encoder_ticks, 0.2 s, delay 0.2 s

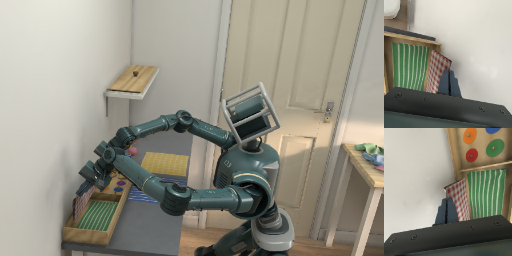R joints 114 -6 -116 49 -84 63 146, 672 33 968, 61 0 -79, -79 0 -61, 2. L joints 105 36 -93 76 -104 70 -47, 670 224 970, 61 1 -79, 79 1 61, 2. Torso joints 247. Base. Camera 247 1452 1752, 2 -93 -36, -99 -6 9
3349,1983,726,2609,1098,2760,3712,2,3242,2461,986,2907,860,2843,1510,2,247,0,0,2048

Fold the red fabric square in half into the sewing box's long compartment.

3297,1954,716,2529,1085,2733,3678,5,3206,2437,981,2858,841,2797,1498,4,247,0,0,2048
